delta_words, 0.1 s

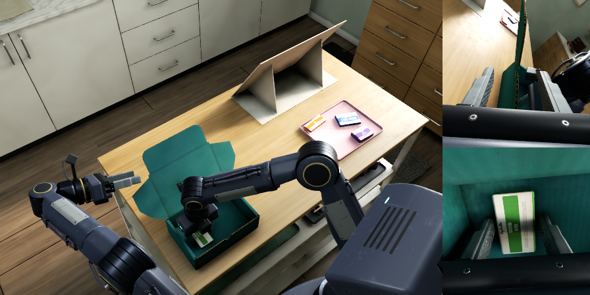R -69 1051 527, 0 100 0, 80 0 59, 56. L -246 864 602, 87 21 45, 48 -59 -65, 56. Base. Camera 1928, 0 77 63, 100 0 0

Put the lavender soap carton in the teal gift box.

R right 1 up 23 near 1 tipaway 0 L right 0 tipaway 0 B500500500
